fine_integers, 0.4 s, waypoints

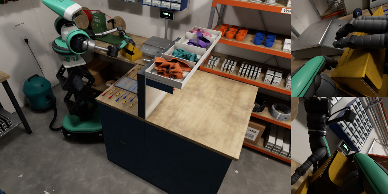R 607 50 973, 86 13 -50, 49 9 87, 93, tips 15 -5 125, 21 101 125, 4 104 126, -13 100 121, -28 101 104. L 638 105 921, -14 -21 -97, -82 57 -1, 96, tips 15 12 123, 21 -101 125, 4 -106 126, -13 -106 122, -28 -103 103. Base. Camera -347 -1875 1982, 41 66 -63, 86 -52 1
60702,5036,97311,14695,17260,9870,9293,1522,-535,12502,2079,10125,12537,395,10392,12568,-1252,10003,12132,-2773,10056,10437,63770,10463,92093,13521,-25797,1822,9600,1499,1242,12284,2084,-10057,12539,371,-10604,12562,-1291,-10638,12151,-2793,-10315,10292,0,0,0

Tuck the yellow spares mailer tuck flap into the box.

62287,5197,98326,14110,16458,10684,8963,1550,-242,12598,2081,10132,12534,396,10428,12564,-1259,10062,12137,-2834,9929,10493,63618,10516,91926,13413,-25822,1770,8572,1496,1263,12334,2157,-9210,12729,373,-10622,12560,-1289,-10645,12151,-2818,-10442,10200,3,1,1
